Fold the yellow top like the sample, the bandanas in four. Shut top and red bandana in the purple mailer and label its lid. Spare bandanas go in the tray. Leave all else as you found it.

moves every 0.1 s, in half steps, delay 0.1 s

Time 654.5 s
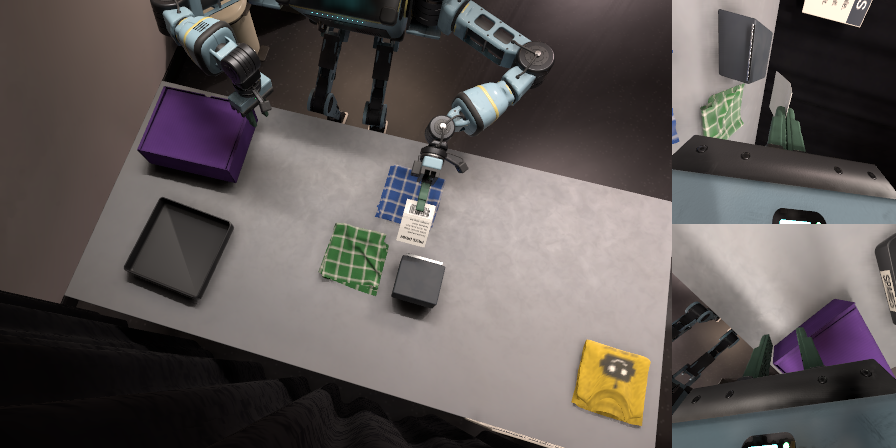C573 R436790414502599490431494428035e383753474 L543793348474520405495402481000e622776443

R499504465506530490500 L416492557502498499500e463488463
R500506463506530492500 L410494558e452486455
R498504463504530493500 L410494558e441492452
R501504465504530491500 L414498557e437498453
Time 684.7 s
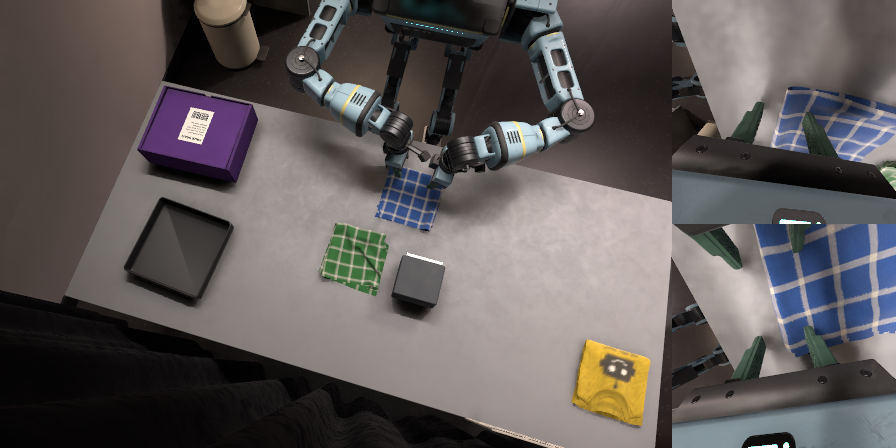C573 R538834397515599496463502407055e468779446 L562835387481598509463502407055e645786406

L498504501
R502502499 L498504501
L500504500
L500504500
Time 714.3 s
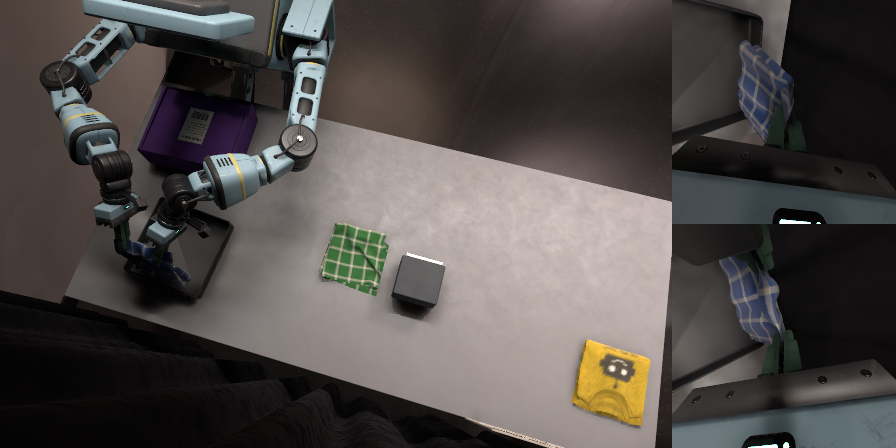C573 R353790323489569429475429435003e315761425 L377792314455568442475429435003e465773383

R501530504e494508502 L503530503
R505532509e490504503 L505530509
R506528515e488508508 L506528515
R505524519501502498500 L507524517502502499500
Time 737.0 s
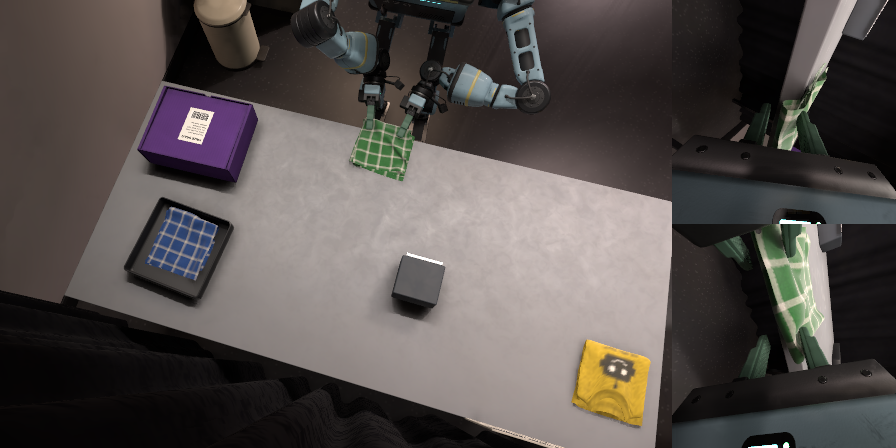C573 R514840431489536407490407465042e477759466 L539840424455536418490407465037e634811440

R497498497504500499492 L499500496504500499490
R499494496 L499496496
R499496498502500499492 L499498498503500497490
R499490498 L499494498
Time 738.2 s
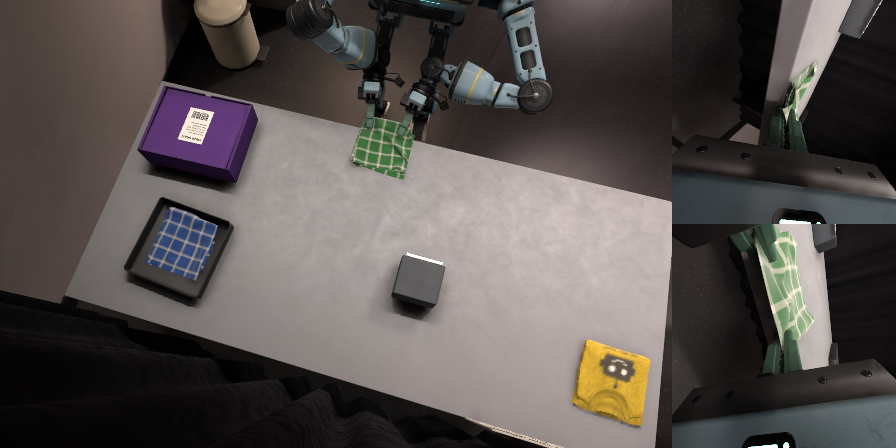C573 R514835430489537408489407464003e474754468 L539836423455537419490407464003e634809439

hold
R499500504 L501494498501500498500
R500492508506500500500 L502486499503500497500
R500482506508500500500 L502476499506500498500e499476490
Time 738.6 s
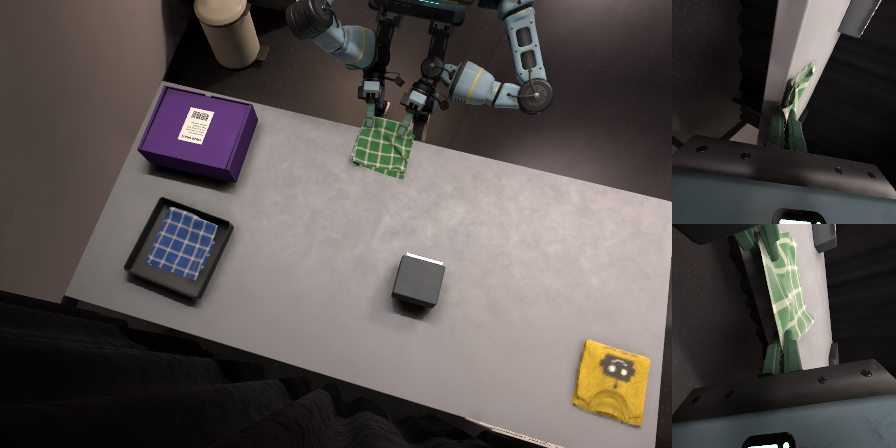C573 R514834431489538408489408464003e474754468 L539834423455538419489408463003e634808438

R498472501510500497500 L501466498508500498500
R496462493512502497500 L499458490512500497500
R494452487513502496500e448462531 L498452484515500494500
R493448483513500496500e424482534 L497450482515500494500
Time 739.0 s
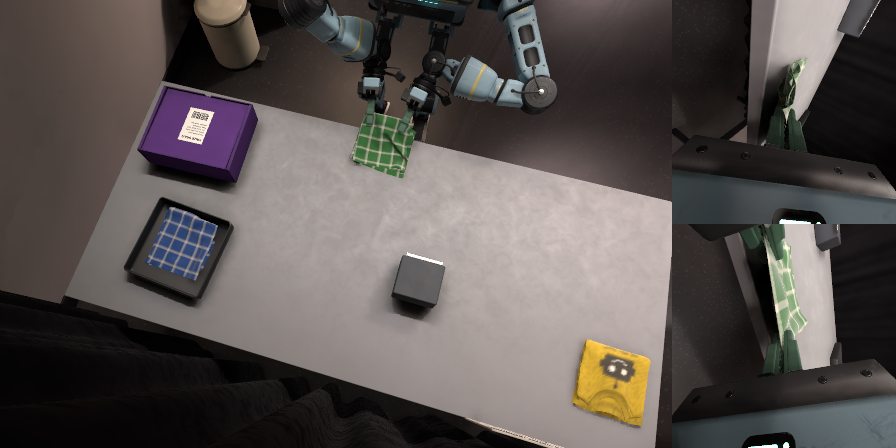C573 R514828430490545411487411456003e470746472 L538827422455544422487411457003e634802436

R492448479513500496500e420498533 L495450481513500496500
R491450476512500497500e428506531 L494450477512500497500
R491450474510500497500e442506529 L493448475512500497500
R491450474510500497500e460492528 L492450473512500497500
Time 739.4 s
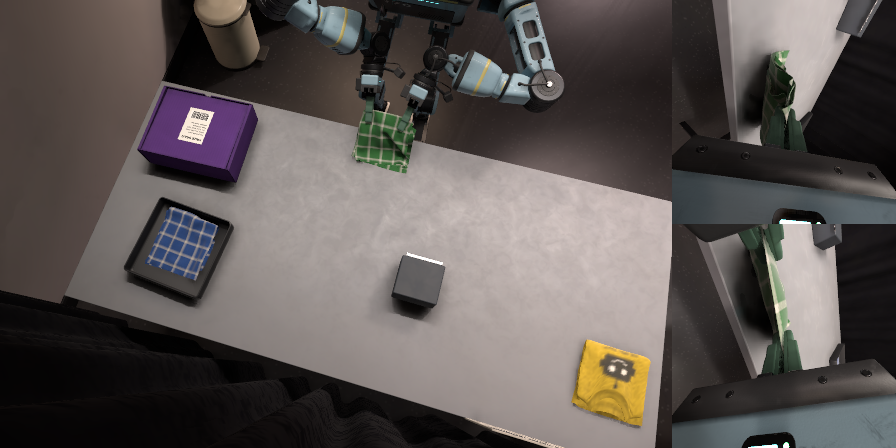C573 R512817426491554416485416448003e455745478 L537816418456553427484416449003e633793434

R491450474510500497500e472482527 L492450473510500497500
R492450473510500497500e470496521 L492450473510500497500
R491450474510500497500e474498520 L493450475510500497500
R490450472508500498500 L491450476510500497500
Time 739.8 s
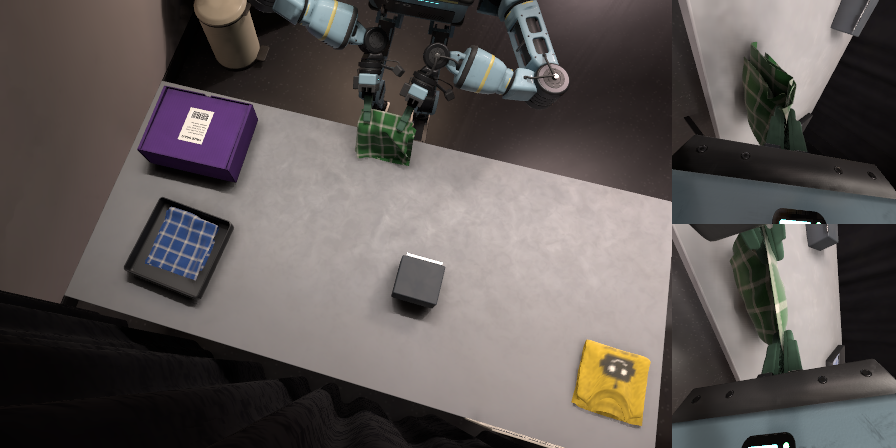C573 R511806420492560420483421442003e448743483 L535805412458559431483420442003e632785432

R492448473508500498500 L493450475508500498500
R493448475508500498500e489494511 L495448474508500498500
R494448477508500498500e486502508 L494448479508500498500
R493448481506500498500e491500507 L493448483508500498500
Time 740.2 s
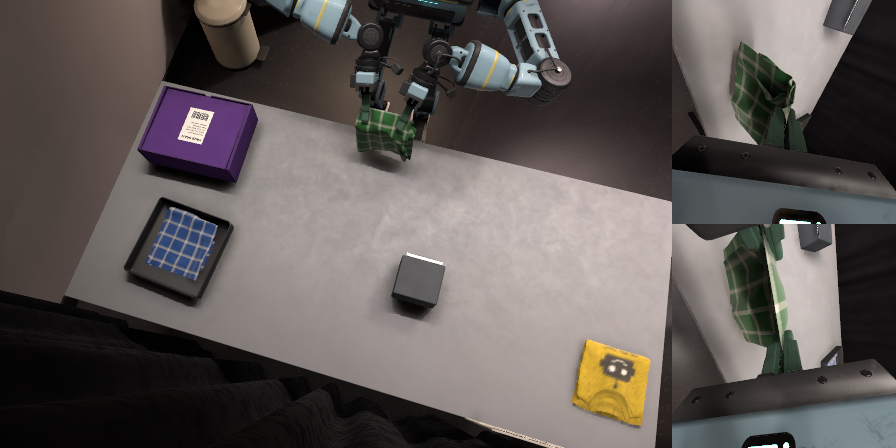C573 R509795415493565424482425437003e445741487 L534794407459564435481424437003e630778431

R496446487506500498500e493498506 L496448487506500498500
R497446488506500498500e497500503 L497446490506500498500
R497448490506500498500e499494504 L498448492506500498500
R498454492504500499500 L498454494
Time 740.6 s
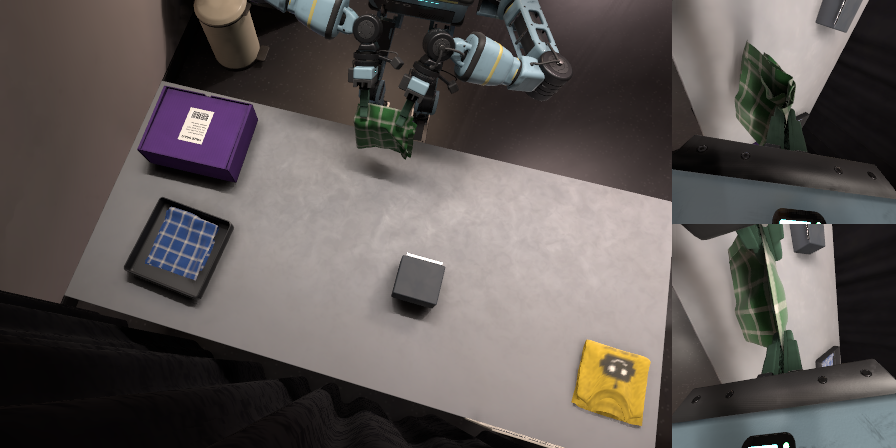C573 R508784412494569427481428433003e444741488 L533783404460567438481428434003e628771431

R498460494502500499500 L499460496503500497500
R499470498502500499500 L499470496
R500478500502500499500e501502498 L499478498502500499500
L500490500
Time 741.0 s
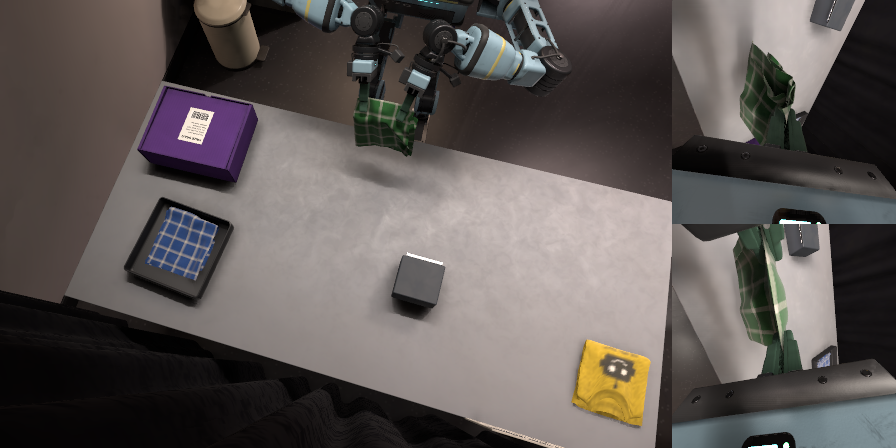C573 R508776411495570429480429432003e444738489 L533775403461569439480429432003e625766431

R499498498
hold
hold
hold
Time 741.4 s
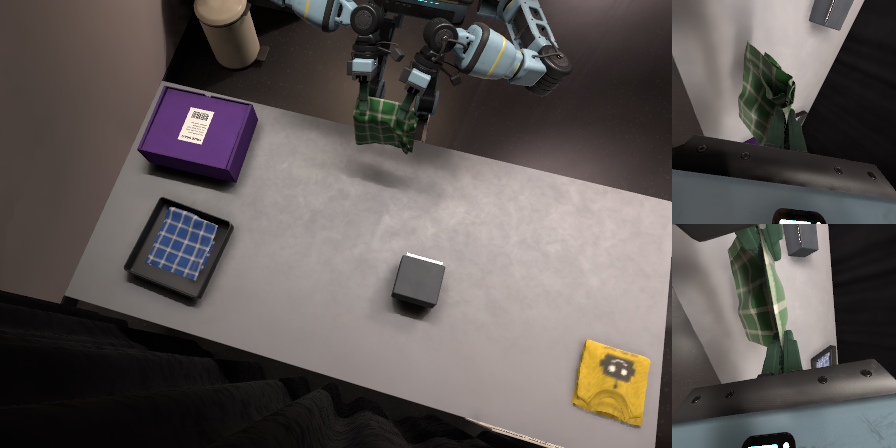C573 R508775411495570429480430432003e444739489 L533774403461569440480429432003e625765431

hold
hold
hold
hold
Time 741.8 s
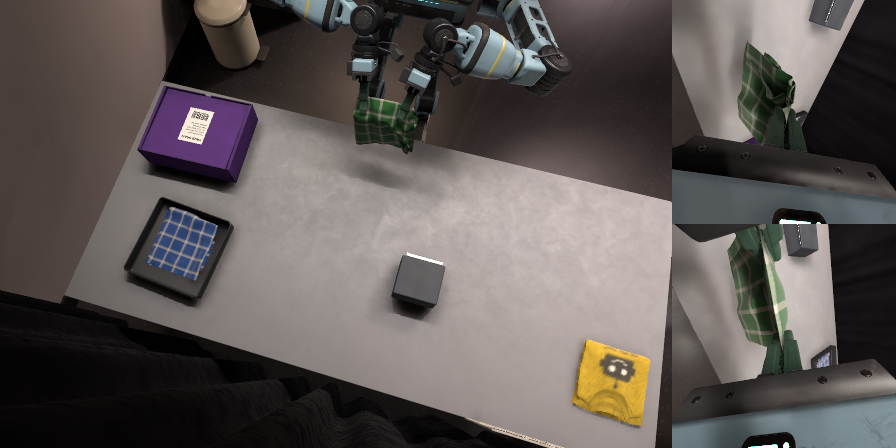C573 R508775411495570429480430432003e444739489 L533774403461569440480429432003e625765431

hold
hold
B501499500
B503496500
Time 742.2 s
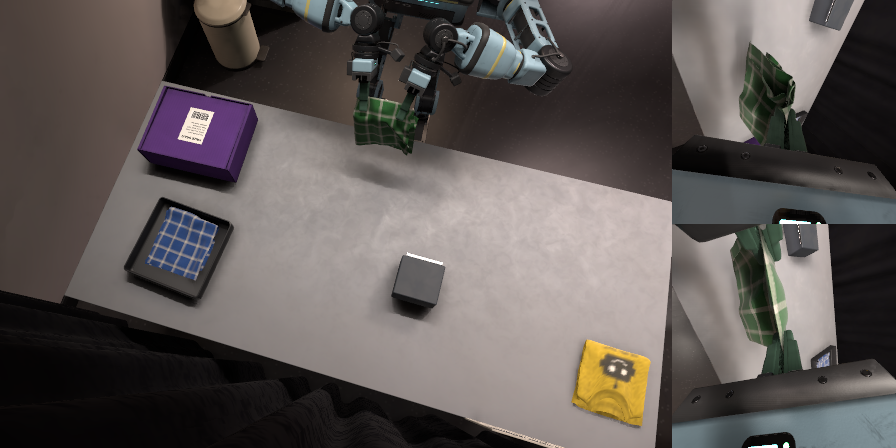C573 R508775411495570429480430432003e444739489 L533774403461569440480429432003e625765431

B505493500
B506491500
B508488500
B510485501
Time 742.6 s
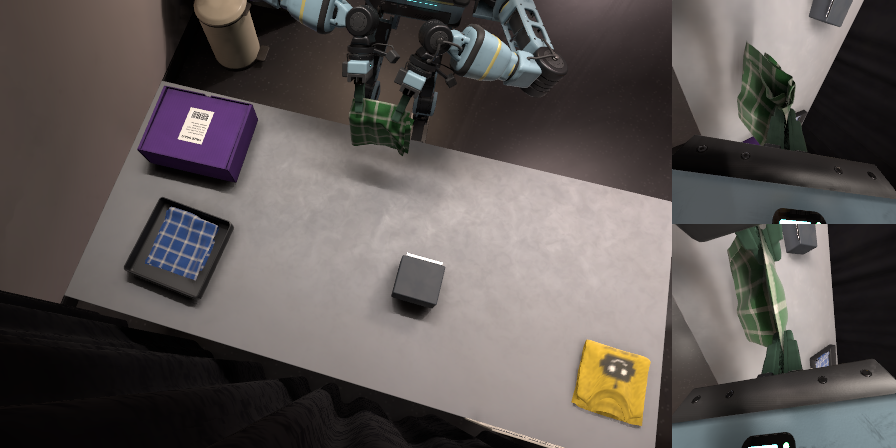C573 R504775409495570429480430432003e441739488 L529774402461569440480429432003e622765430

B511483501
B513481500
B515478500
B516475501
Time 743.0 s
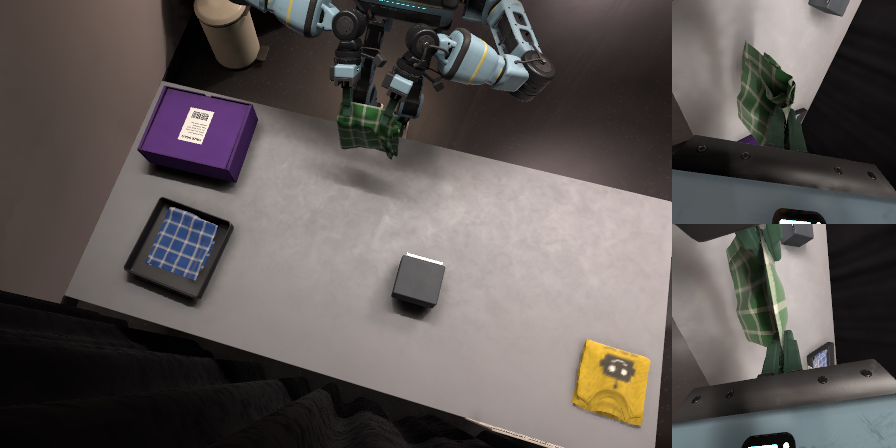C573 R496775407495570429480429432003e433739485 L520774399461569440480429432003e614765427

B517473501
B519471500
B520470500
B521468501
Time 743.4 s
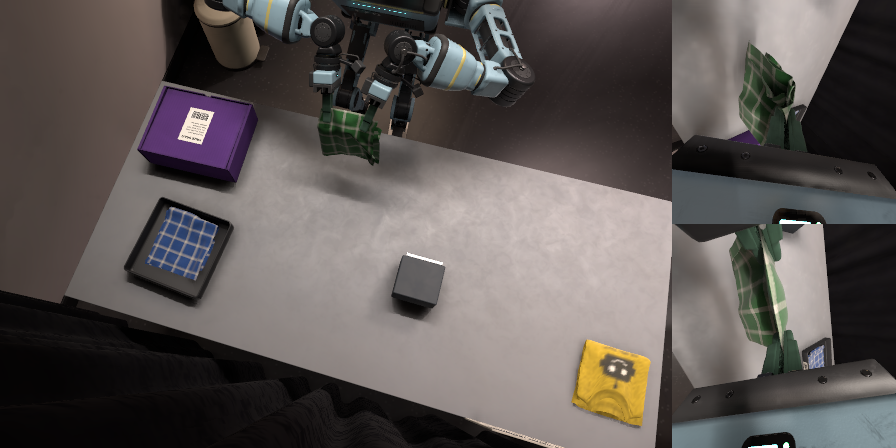C573 R482775402495570429480429432003e420739480 L507774395461569439480429432003e601765423

B522466501
B523465501
B524464501
B525462501
